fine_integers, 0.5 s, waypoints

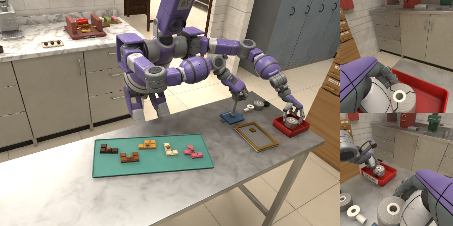R 481 214 154, -16 44 -88, 94 34 0, 49, tips 15 15 124, 24 80 125, 6 79 125, -10 43 56. L 668 453 41, 36 -30 -88, -65 -76 0, 49, tips 14 -14 125, 24 -79 125, 6 -78 125, -11 -42 56. Base. Camera 1281 -691 833, -68 44 -58, 49 87 8
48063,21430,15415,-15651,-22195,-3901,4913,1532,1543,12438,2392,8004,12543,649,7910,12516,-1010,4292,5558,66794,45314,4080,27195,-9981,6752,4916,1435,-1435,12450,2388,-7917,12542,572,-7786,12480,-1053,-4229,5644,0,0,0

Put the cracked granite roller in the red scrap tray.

48008,21432,7672,-15645,-22198,-3907,3416,1930,6019,10882,2185,5569,12055,548,5641,11807,-1008,4296,5551,66819,45327,3038,27199,-9986,6752,5112,1452,-1326,12450,2386,-8025,12541,574,-7889,12479,-1056,-4231,5637,15,22,3
